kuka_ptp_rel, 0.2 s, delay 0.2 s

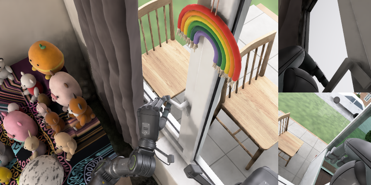R joints 144 9 12 17 -114 26, 592 54 1618, 0 0 -100, 100 0 0, 114, tips 18 -13 147, 25 124 148, 5 125 149, -15 125 145, -33 123 122. L joints 44 36 124 -31 -81 56, 703 466 1326, 88 39 -27, -5 -50 -86, 3, tips 17 -39 148, 19 -67 148, 8 -53 75, -12 -50 67, -26 -50 61. Torso joints 696. Camera 361 46 2291, 25 46 -86, 83 -56 -6

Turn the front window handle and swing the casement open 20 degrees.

R: PTP_REL {A1 -0.05, A2 0.02, A3 0.09, A4 0.00, A5 -0.05, A6 0.00}
L: PTP_REL {A1 -1.12, A2 2.41, A3 -0.51, A4 0.54, A5 5.64, A6 -3.05}
L: GRIP(0.0)
